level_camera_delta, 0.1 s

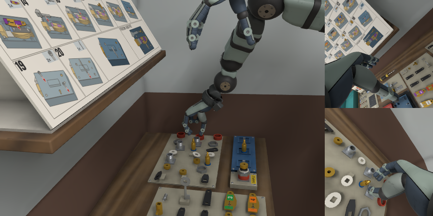R 84 447 967, 0 100 -1, -92 0 39, 24, tips 12 21 104, 20 58 105, 5 58 105, -8 34 55. L 99 87 558, 0 100 0, 100 0 -9, 81, tips 13 10 103, 18 -89 104, 3 -89 105, -11 -90 102. Base. Camera 1320, -2 34 94, 100 6 0

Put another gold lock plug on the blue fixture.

R495503502501502500501t500500500i500500500m500500500r500500500 L500500500500500500500 B500500500
